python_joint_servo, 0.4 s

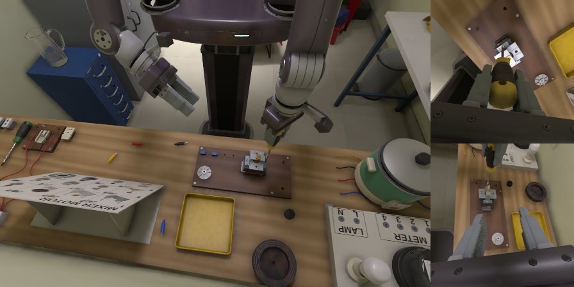R joints 3 -6 69 93 86 50 1, 399 -38 324, 25 75 -62, 92 1 38, 50. L joints 0 21 36 98 1 23 -137, 416 188 243, 1 -1 -100, 69 -72 1, 33. Torso joints 874. Base. Camera 738 89 738, -49 -10 -87, -14 99 -4
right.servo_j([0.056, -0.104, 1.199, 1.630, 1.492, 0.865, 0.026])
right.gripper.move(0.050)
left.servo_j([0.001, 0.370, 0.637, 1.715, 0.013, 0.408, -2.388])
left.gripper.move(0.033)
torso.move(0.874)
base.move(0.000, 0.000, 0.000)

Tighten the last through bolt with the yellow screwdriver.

left.servo_j([-0.012, 0.370, 0.636, 1.717, -0.012, 0.407, -1.439])
left.gripper.move(0.000)
